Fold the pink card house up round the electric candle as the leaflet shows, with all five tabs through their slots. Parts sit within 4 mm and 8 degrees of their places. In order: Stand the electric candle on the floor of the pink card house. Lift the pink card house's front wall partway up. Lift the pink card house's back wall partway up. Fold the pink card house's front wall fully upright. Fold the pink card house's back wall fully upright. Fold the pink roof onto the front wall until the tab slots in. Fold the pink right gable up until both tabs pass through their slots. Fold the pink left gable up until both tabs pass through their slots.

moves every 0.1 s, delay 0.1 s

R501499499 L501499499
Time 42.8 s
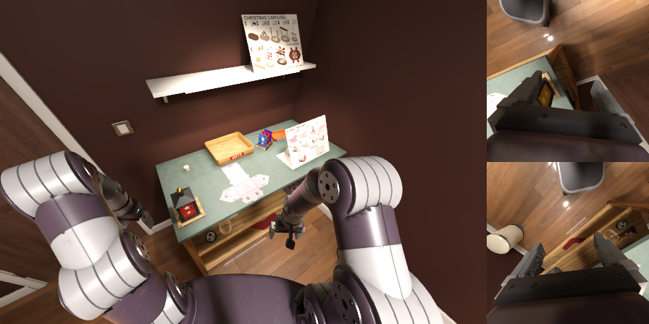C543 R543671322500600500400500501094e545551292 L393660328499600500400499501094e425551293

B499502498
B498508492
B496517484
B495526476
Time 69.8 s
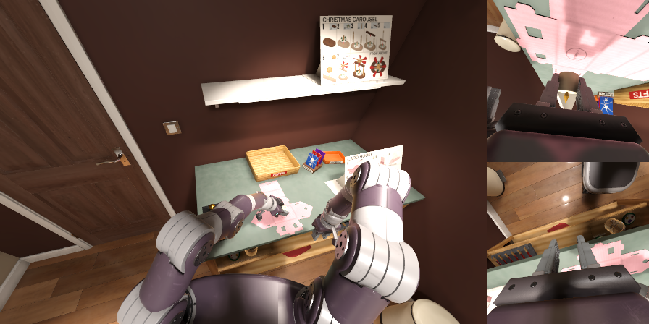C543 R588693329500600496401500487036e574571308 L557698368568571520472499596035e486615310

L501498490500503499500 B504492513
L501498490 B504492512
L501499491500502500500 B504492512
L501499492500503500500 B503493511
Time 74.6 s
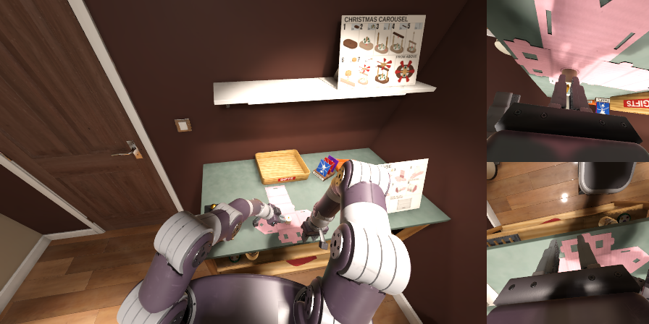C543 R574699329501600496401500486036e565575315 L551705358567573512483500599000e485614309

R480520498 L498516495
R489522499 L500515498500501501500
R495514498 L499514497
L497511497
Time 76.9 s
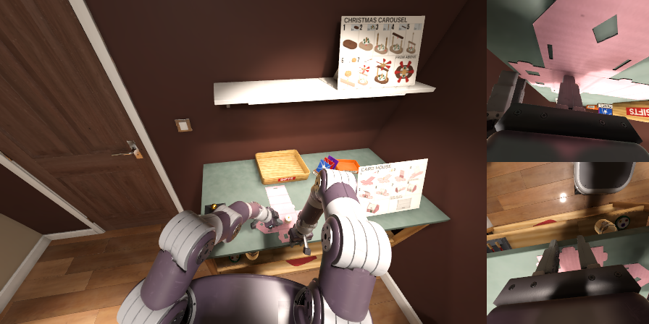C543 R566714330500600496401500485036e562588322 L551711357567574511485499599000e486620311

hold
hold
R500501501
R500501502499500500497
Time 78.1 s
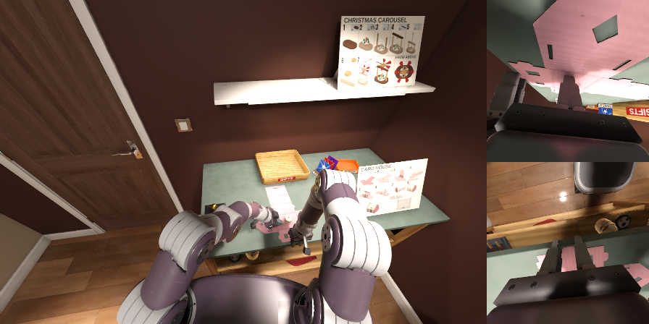C543 R566714331501600497401500485025e562588322 L551711357567574511485499599000e486620311

R499500501500500500497
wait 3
R500499500
R500497500
R500495500499500500500
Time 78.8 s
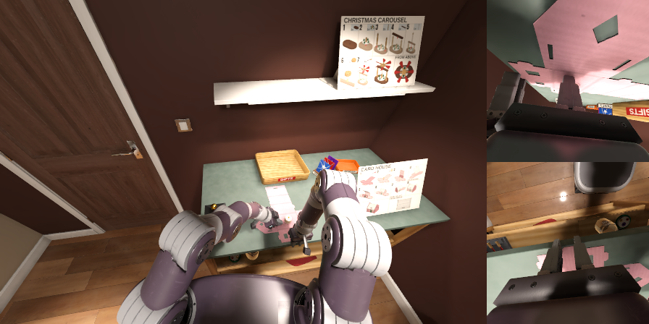C543 R566714330501600497401500485025e562588321 L551711357567574511485499599000e486620311

R499494501
R499494501
R499493501499499500500
R499491502
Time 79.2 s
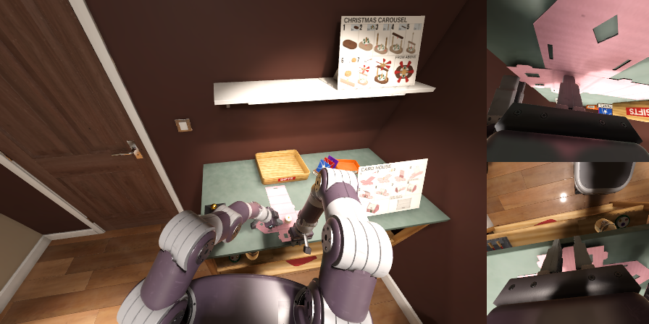C543 R566712331501600496401500485025e562586321 L551711357566574511485499599000e486620311

R499490503499500500500
R499490504
R499489505499500500500
R498487507499500500500
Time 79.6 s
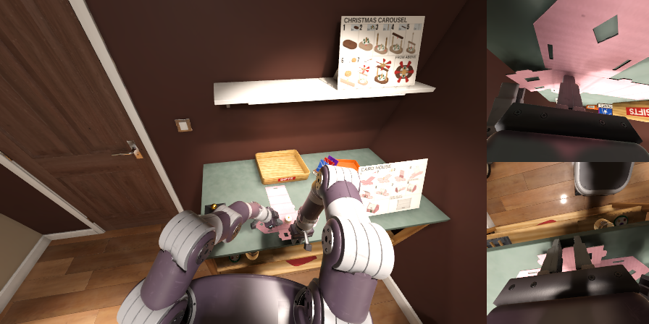C543 R566708332501600494401500485025e561582320 L551711357567574511485499599000e486620311

R498488508499500500500
R498489509499500500500
R498489510499500500500
R497490511499500500500
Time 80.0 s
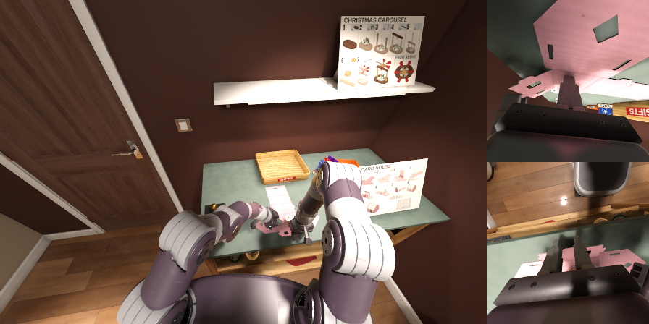C543 R566702335501600492401500485025e559578320 L551711357566574511485499599000e486620311

R497492511499500500500
R497494511499500500500
R497495510499500500513
R498498505
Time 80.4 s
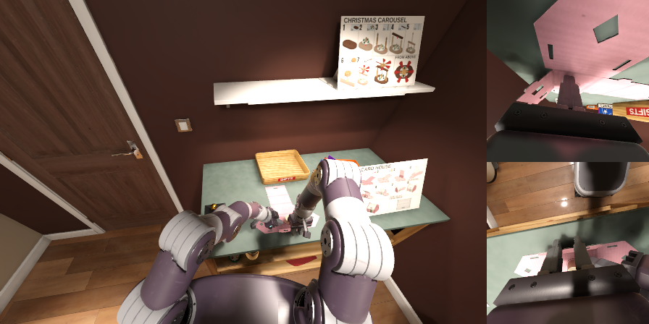C543 R565699339502599489401500485025e558577320 L551711357566574511485499599000e485620311

R499501500501499500500
R501502499
R501501500
hold
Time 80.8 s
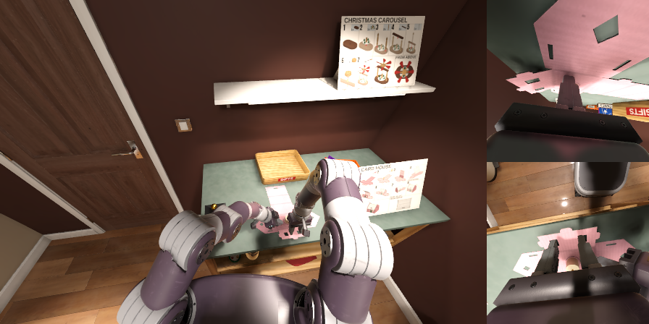C543 R565699339502599490401500484038e558577320 L551711357567574511485499599000e486620311

hold
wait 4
R501501501
hold
hold
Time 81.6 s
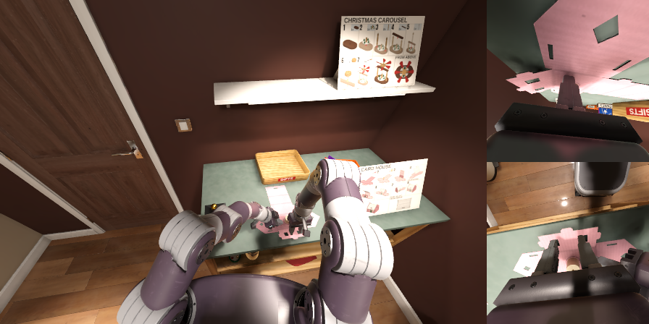C543 R565699339502599490401500484038e558577320 L551711357567574511485499599000e486620311

hold
R510500516501516499500
R521500532502531497497
R526500538503536497500
R525500539504536497500
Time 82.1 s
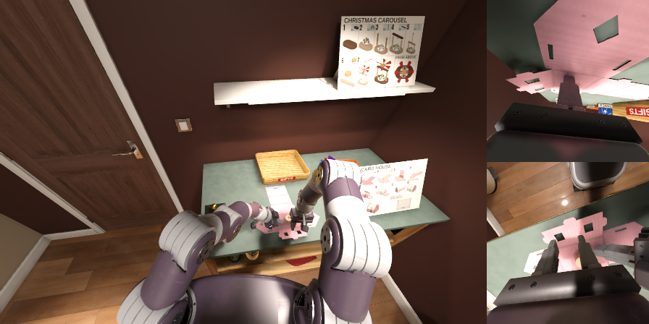C543 R571699348501600491401503514038e563581323 L551711357566574511485499599000e486619310

R521501538504537497500
R516503538503537497500
R509505538503537498500
R503506538504537498497
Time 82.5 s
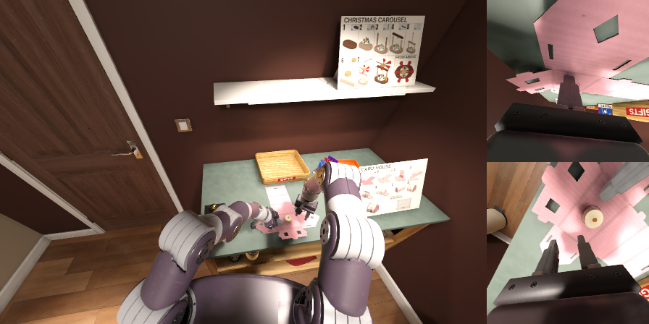C543 R580700364501600494424505564035e566589328 L551711357566574511485499599000e485619310

R499507538504536498500
R496509537504535499500
R495514532504531499500
R496516526503525500500
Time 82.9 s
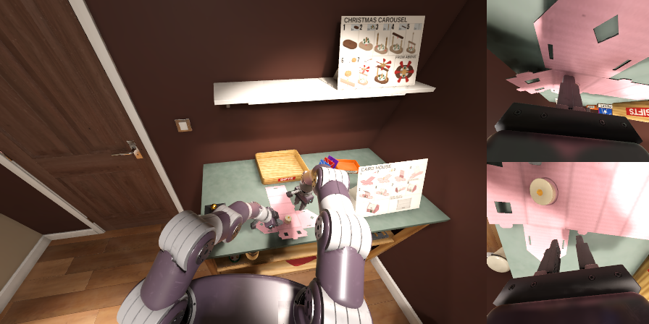C543 R580704380502600498467502595032e565600333 L551711357566574511485499599000e486619310

R497511515502514500500
hold
hold
hold
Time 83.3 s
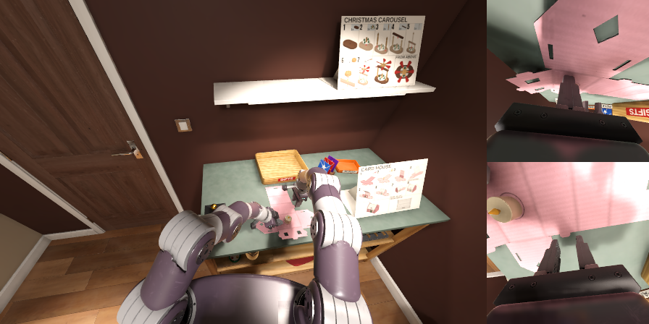C543 R579707385502600500485500599032e565605334 L551711357567574511485499599000e486620311

R503508499500501500500
R505516498
R504517498
R502512499
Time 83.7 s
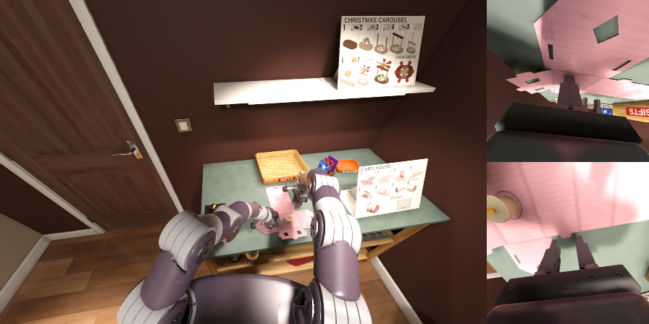C543 R580712384502600500486500599032e565609334 L551711357566574511485499599000e486620310

R500508500
R500505500
hold
hold
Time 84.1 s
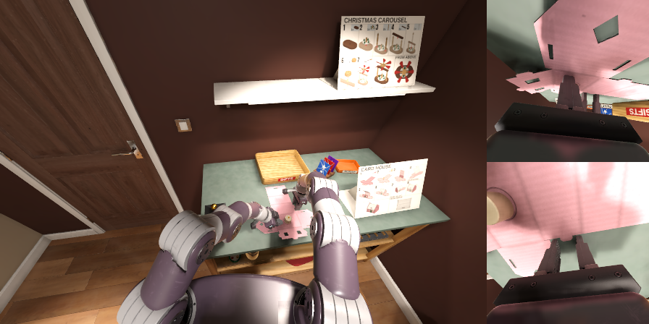C543 R581714384502600500486500599032e566611335 L551711357567574511485499599000e486620311

R498502500
R497501500500500500496
hold
hold
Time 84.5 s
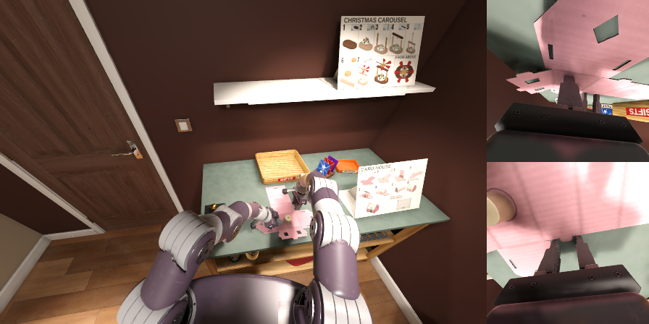C543 R580714384502600500485500599028e565611335 L551711357566574511485499599000e486620311

R499501500500500500496
hold
R499501501500500500496
hold
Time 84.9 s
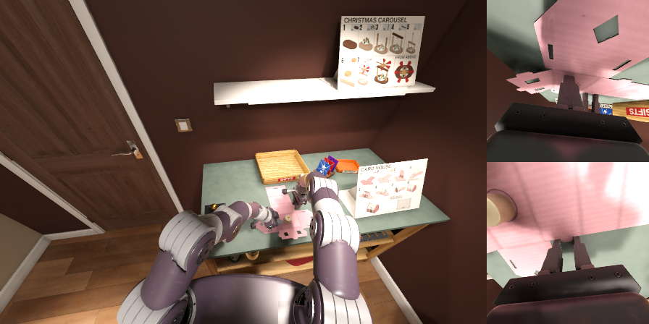C543 R580714384502600500485500599021e565611335 L551711357566574511485499599000e486620311

R499501501500501500496
hold
hold
hold
R500500501502500501500
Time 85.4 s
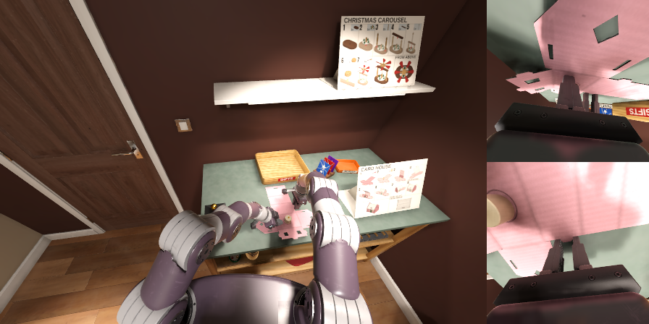C543 R580714384502600500486500599021e565611335 L551711357566574511485499599000e486620311

R500499501505500501500
R500498501507500501500
R500497501508500501500
R500496500508500501500
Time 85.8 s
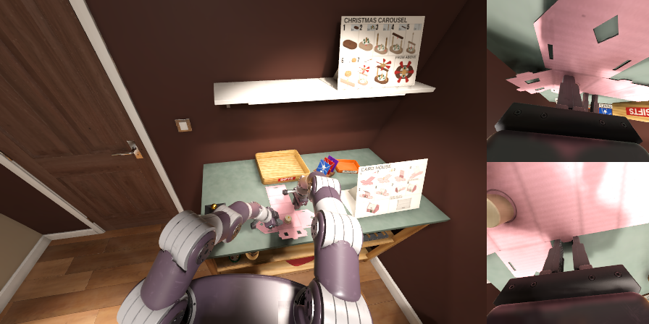C543 R580714384501600509486492599021e566606333 L551711357567574511485499599000e486620311

R500496500508500501500
R500496500508500502500
R500495499509500502500
R501495499510500502500
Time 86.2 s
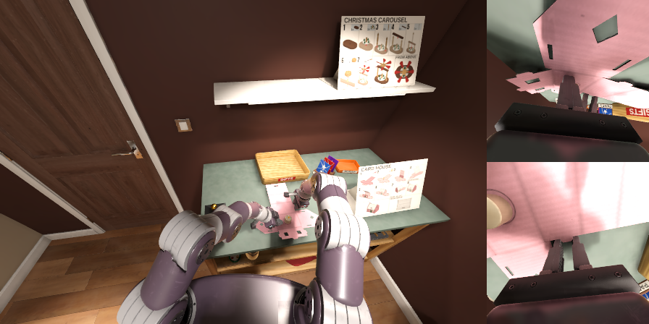C543 R580712384498597522486478596021e568602330 L551711357567574511485499599000e486620311

R501495498510500502500
R501495498511500502500
R501495498512500502500
R501495497512500502500
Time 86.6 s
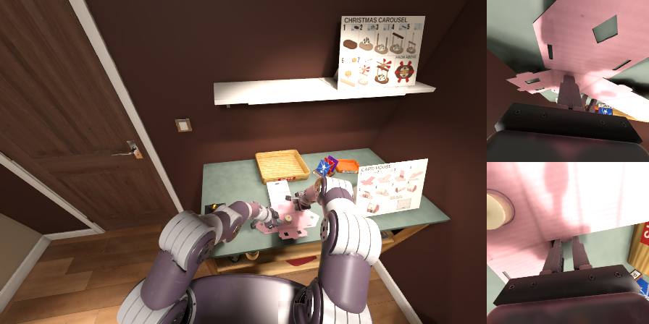C543 R580711384496592539487461591021e568603320 L551711357567574511485499599000e486620311

R500495497512500502500
R500496497511499502500
R499496498510499502500
R499497498508499502496e498509482
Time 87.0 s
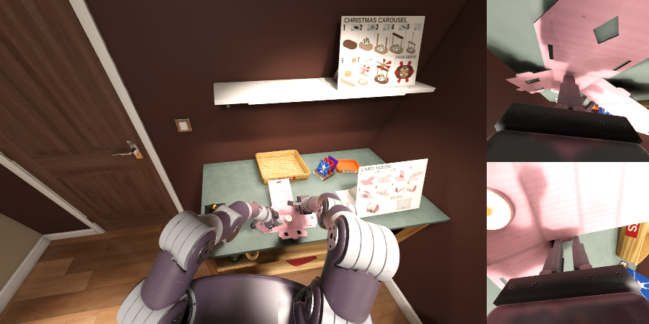C543 R580709383494584555488445583017e566610306 L551711357567574511485499599000e486620311

R499498499506500501515
R500500500502500500500e501500499
R500501501497500500500
R500503502490500499500
